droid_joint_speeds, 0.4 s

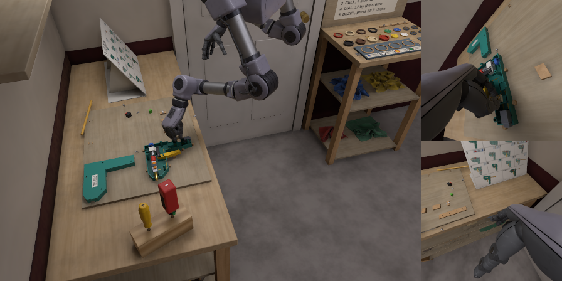R joints -29 1 136 -157 91 -165, 222 -64 1049, -37 43 -82, 92 6 -39, 96, tips 15 -12 123, 26 105 124, 5 106 125, -16 106 122, -40 102 103. L joints -41 8 116 -28 -79 71, 141 398 920, -30 1 -95, -41 -91 11, 2, tips 16 -34 124, 21 -56 125, 5 -45 63, -12 -43 56, -28 -40 51. Torso joints 730. Base. Camera -515 1199 1846, 39 -62 -68, -87 -50 -4

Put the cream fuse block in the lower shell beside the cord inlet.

[0.00, 0.00, 0.00, 0.00, 0.00, 0.00, 0.00, 0.000, 0.000, 0.000, 0.000, 0.000, 0.000, 0.000, 0.000, 0.000, 0.000, 0.000, 0.000, 0.000, 0.000, 0.000, 0.00, 0.01, -0.03, 0.03, 0.01, 0.01, 1.00, 0.000, 0.000, 0.000, 0.000, 0.000, 0.000, 0.000, 0.000, 0.000, 0.000, 0.000, 0.000, 0.000, 0.000, 0.000, 0.000, 0.000, 0.000, 0.000]
